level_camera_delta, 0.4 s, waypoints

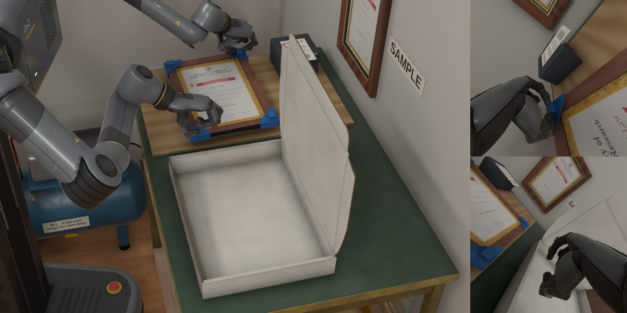R -68 1112 1336, 32 94 -15, 93 -27 27, 14, tips 18 25 107, 26 67 109, 6 44 74, -13 41 67. L 15 1177 1796, -7 94 34, -89 10 -45, 6, tips 16 -30 107, 25 -60 109, 6 -45 63, -14 -42 56. Camera 2077, 0 67 75, 100 0 0

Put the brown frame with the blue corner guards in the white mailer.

R467531591485526517501t500500500i500499500m500500501r500500500 L500500500500500500494t502489495i499510494m500500500r500500500
